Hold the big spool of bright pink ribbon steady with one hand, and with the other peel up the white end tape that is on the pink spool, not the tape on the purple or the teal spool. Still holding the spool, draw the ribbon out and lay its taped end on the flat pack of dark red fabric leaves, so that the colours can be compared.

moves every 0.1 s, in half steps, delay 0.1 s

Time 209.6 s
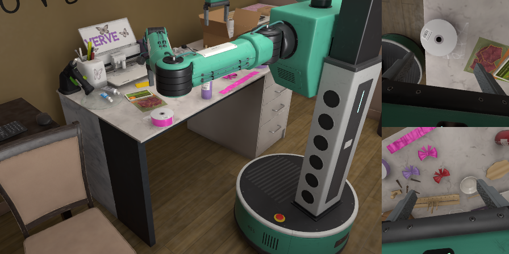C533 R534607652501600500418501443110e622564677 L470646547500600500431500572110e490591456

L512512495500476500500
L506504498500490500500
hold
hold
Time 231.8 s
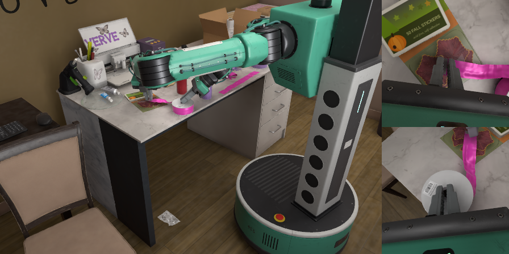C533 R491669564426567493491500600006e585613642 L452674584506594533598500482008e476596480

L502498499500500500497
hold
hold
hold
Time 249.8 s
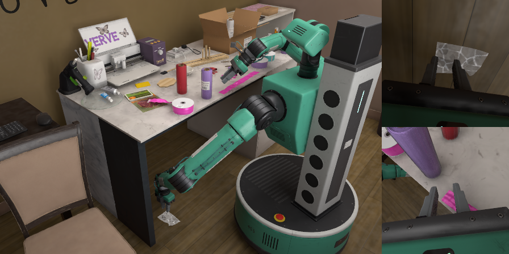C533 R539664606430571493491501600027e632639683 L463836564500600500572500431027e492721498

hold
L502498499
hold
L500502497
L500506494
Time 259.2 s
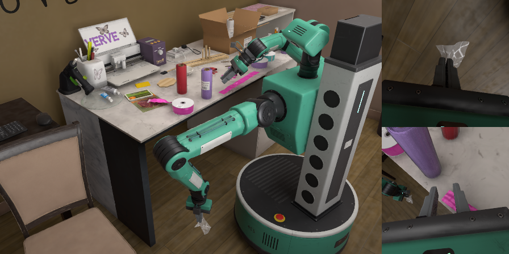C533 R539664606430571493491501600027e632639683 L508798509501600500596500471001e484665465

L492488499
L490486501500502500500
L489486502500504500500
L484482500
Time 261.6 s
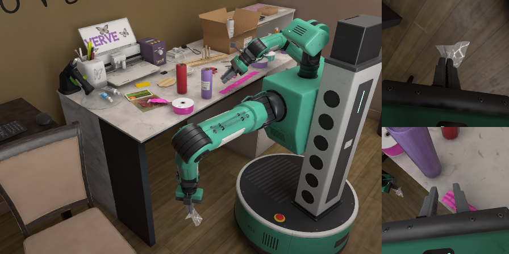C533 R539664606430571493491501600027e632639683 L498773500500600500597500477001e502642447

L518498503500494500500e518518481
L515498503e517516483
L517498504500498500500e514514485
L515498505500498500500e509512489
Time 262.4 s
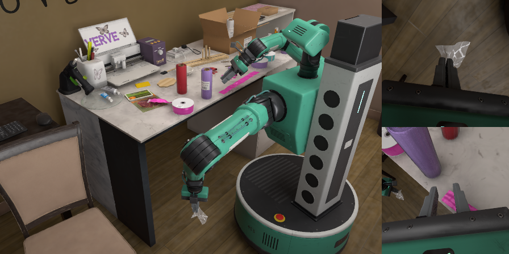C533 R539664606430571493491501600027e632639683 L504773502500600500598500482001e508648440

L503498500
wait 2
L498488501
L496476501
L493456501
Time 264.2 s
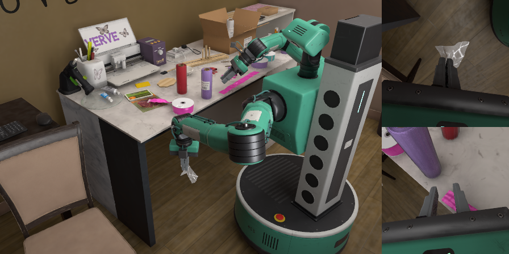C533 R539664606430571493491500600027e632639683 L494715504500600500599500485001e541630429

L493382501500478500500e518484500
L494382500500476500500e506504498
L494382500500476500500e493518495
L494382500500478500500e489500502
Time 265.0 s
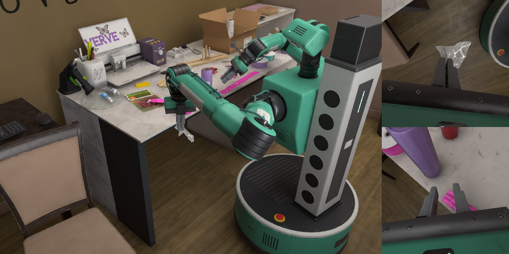C533 R539664606430571493491500600027e632639683 L491663505499600499599501517001e544624430

L467442529495474510500
L456466541492472515500
L448484550489472518500
L443496557489472520500
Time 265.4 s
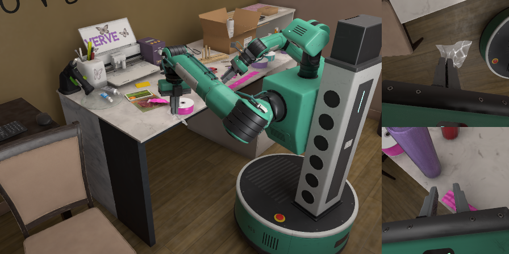C533 R539664606430571493491500600027e632639683 L484651510493600495593508535001e537614437

L442502558489472520500
L442502558490472522500e450442570
L442502558490472522500
L443500557489472520500
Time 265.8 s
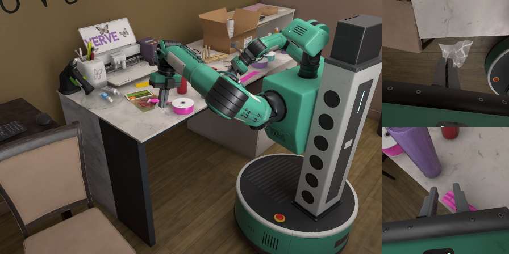C533 R539664606430571493491500600027e632639683 L472651523482597483582524551001e526602450

L445502556489474520500
L450504552490476519500e443476578
L457506545492478518500e444490567
L465510533493482514500e461492555
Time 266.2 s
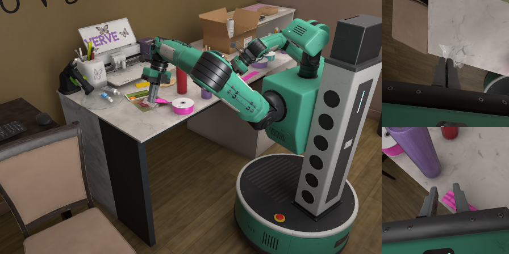C533 R539664606430571493491501600027e632639683 L460652535473592471567540563001e515592467

L477508522495488510500
L489506512
L498504504500498503500
L500502500
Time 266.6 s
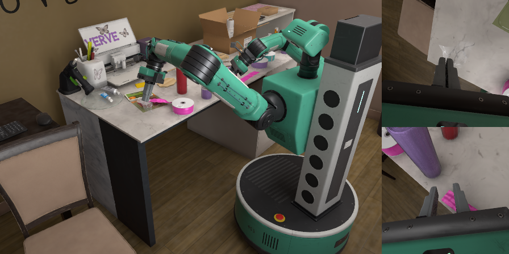C533 R539664606430571493491501600027e632639683 L454654540470589464557547567001e509591476

hold
L503498500
hold
hold
hold
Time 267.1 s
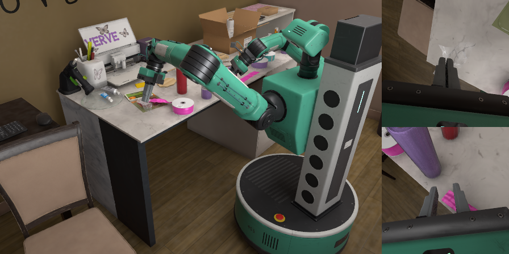C533 R539664606430571493491501600027e632639683 L454655540470588464557547568001e509591476

hold
L504498499
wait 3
L500502497497500503500
L498508494494500505500
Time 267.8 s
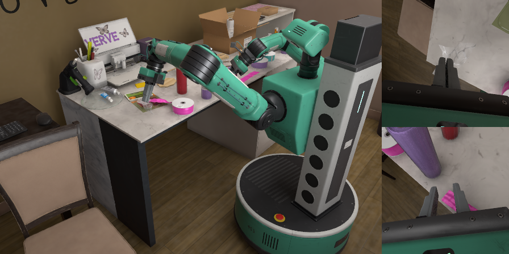C533 R539664606430571493491501600027e632639683 L454655540470588464557547568001e509591476

L495516494491500508500
L495522494489500509500
L500526500491500508500e479508513
L508526506494500505500e468524506
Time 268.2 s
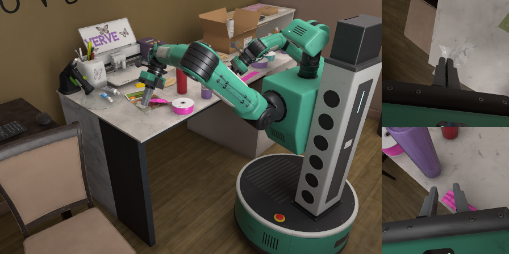C533 R539664606430571493491501600027e632639683 L453659539465584458554555564001e508590479

L516522515e471520509
L521518521502500499500
L524512527505500496500
L526516527506500495500
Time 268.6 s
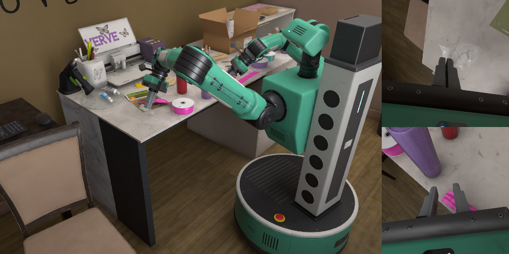C533 R539664606430571493491500600027e632639683 L455663542464583457553556563001e503593480

L525518526509500492500
L524520524511500491500
L522524523511500491500
L520528520512500492500
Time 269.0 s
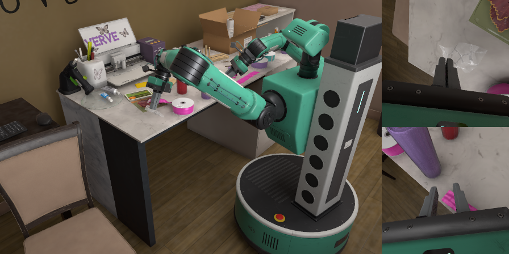C533 R539664606430571493491500600027e632639683 L461668548469588463557548567001e501594482

L517530517512500492500
L513530512511500491500
L509522508508500493500
L507514505505500496500
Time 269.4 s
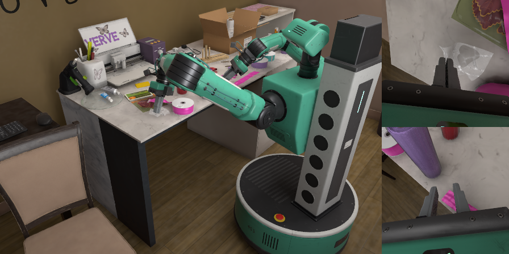C533 R539664606430571493491501600027e632639683 L464675552475592470559539570001e498598481

hold
L503500500
hold
hold
L494496490502500499500
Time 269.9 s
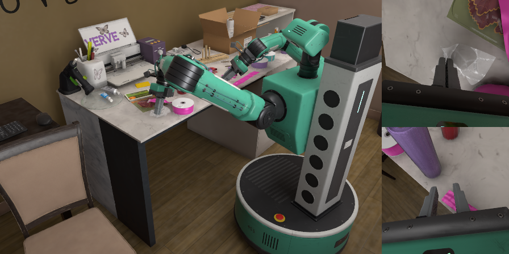C533 R539664606430571493491501600027e632639683 L464676552476593471560538571001e497600481

L483492478
L467488459504500499500
L453486446504500499500
L444488435503500497500
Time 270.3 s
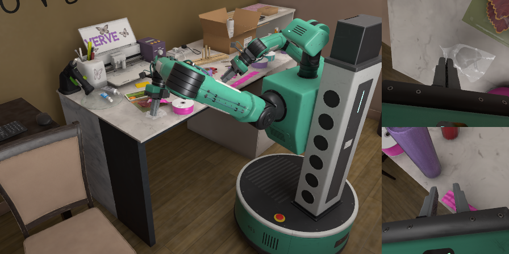C533 R539664606430571493491501600027e632639683 L459675546477594473560535572001e497603475

L440490428e517522456
L439492423500500500500e520516462
L438494422e518514466
L435496422e515512471
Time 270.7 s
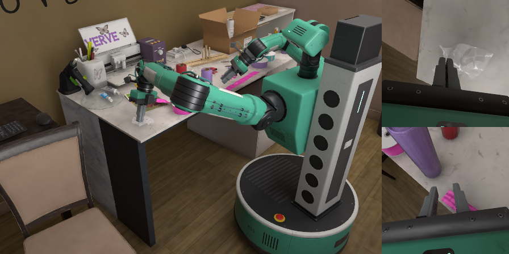C533 R539664606430571493491501600027e632639683 L447674533478594475561533572001e501609465

L435498422e513510478
L435498422e511508482
L436496423
L444496432
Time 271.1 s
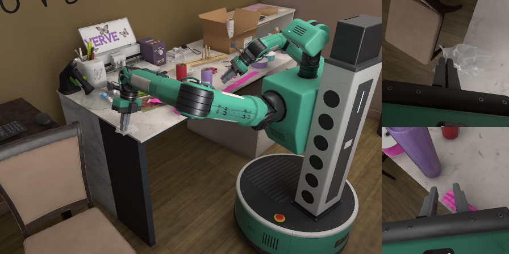C533 R539664606430571493491501600027e632639683 L433674517478594475561533572001e504611459

L456498446
L478498471
L499498496
L519498518
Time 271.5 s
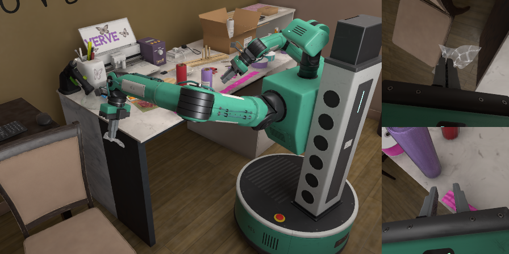C533 R539664606430571493491501600027e632639683 L424674505478594474561534572001e505613457

L532500533
L540500543
L541498544
L541498544
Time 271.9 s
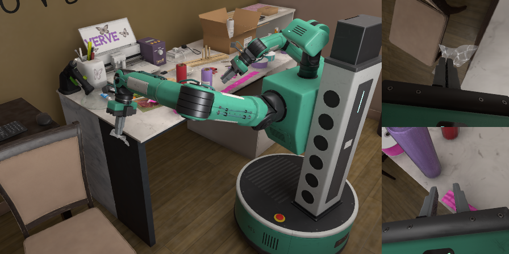C533 R539664606430571493491501600027e632639683 L429675511478594474561534572001e505612458

L541498547
L542500548
L545500549e489492518
L546500550
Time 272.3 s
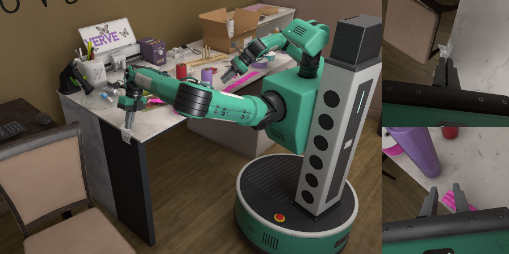C533 R539664606430571493491501600027e632639683 L439675523478594474560534572001e503611460

L550498555
L551500556
L553502558
L551502559
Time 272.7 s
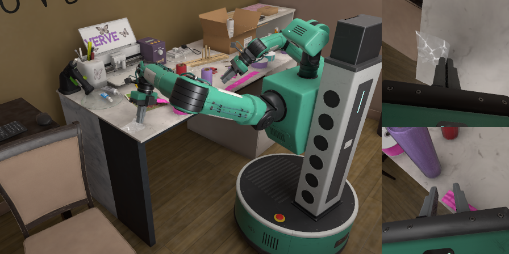C533 R539664606430571493491500600027e632639683 L449675534478594474560534572001e500610464

L551500559e483482541
L549500553
L545502549
L537502539
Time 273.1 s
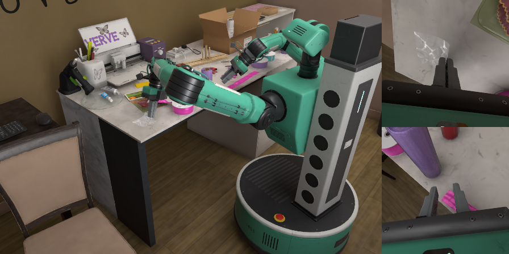C533 R539664606430571493491501600027e632639683 L459676546478594474560534572001e497606472

L528502532
L520502520
L513502512
hold
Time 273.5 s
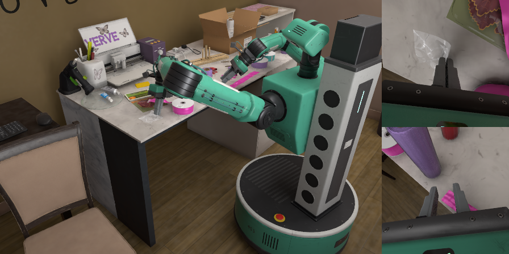C533 R539664606430571493491501600027e632639683 L464677552478594474561534572001e495603478

hold
hold
R503494500 L512496495500500500490
R503488500 L522496492500500500520
R504480502 L519498494
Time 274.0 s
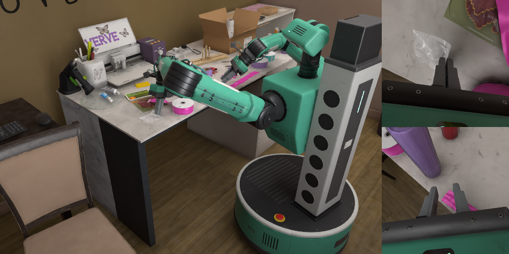C533 R539664606430571493491501600027e632639683 L465677553478594474561534572001e495603478

R506472500 L509496498500500500514
R506464500 L503488500
R506458500 L503476500
R505454503 L505460503
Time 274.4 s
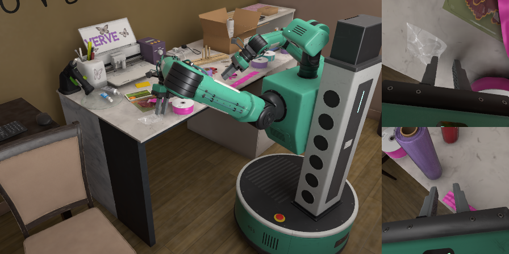C533 R540658606430571493491500600027e633636683 L467676552478594474561534572027e496603477

R507452505 L507446505
R507452502 L507430508
R507456502 L508422506
R506462500 L508420506
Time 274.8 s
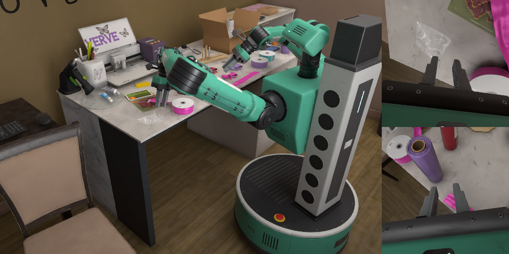C533 R540650607430571493491501600027e634631682 L468668553478594474561534572027e499599477

R504468502 L507428505
R504476502 L505442503
R503484500 L505458503
L504478502
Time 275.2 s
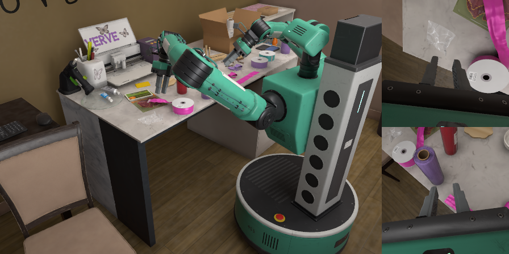C533 R541642607430571493491501600027e635628681 L469651554478594474561534572027e504594478

hold
L500498500
R503498500
L502498499
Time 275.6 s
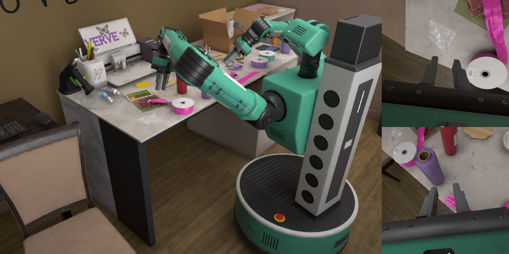C533 R541641607430571493491501600027e635627681 L469648554478594474561534572027e504593479

L498508494
L491520489
L480538480
L471554472
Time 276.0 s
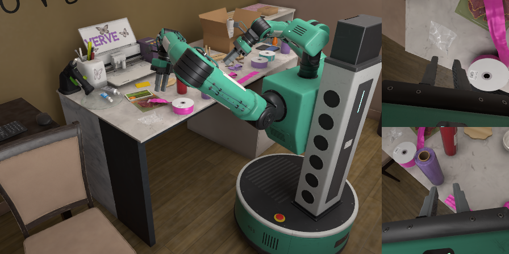C533 R541641607430571493491501600027e635627681 L469650554478594474561534572027e504594478

L467564468
L466566466
L467564468
L469560471
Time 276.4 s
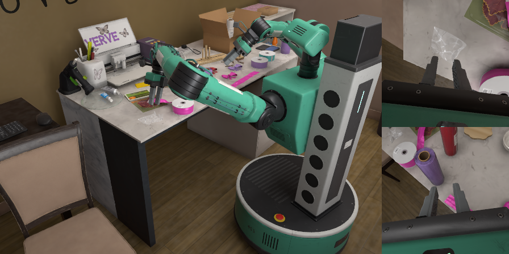C533 R541641607430571493491501600027e635627681 L462662548478594474561534572027e499603472

L478546477
L484528485e496510495
L493510492
L500500497
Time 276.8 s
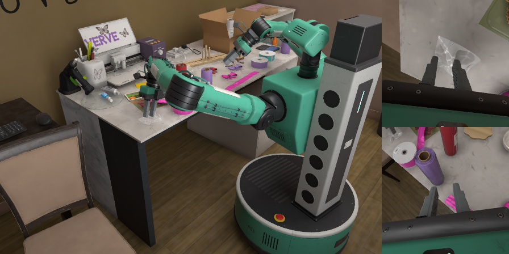C533 R541641607430571493491501600027e635627681 L455674542478594474561534572027e497609469

hold
hold
hold
L503502500
L503506500
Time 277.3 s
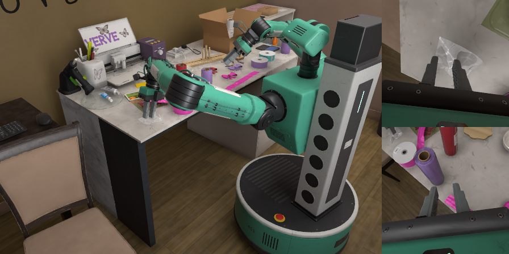C533 R541641607430571493491501600027e635627681 L455675542478594474561534572027e497609469

L502510499
L502508499
L502506499
L502498499
